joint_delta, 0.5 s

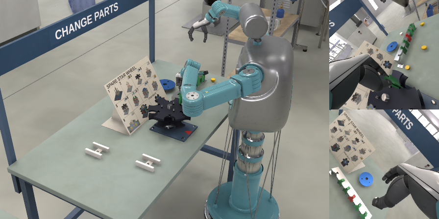R joints 100 75 -65 132 81 -91 55, 399 -299 348, 0 0 -100, 100 0 0, 60, tips 15 9 125, 21 85 125, 4 84 125. L joints 83 48 -78 131 63 -67 39, 401 86 214, 3 -1 -100, -68 73 -3, 1, tips 16 -35 124, 16 -58 125, 6 -45 62. Torso joints 370. Base. Camera -26 2002 1348, 22 -81 -54, -96 -27 1

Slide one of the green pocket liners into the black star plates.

R500500500500500500500501t500500500i500501500m500500500 L481504494494490521489499t501473489i506528486m500500500 B500500500
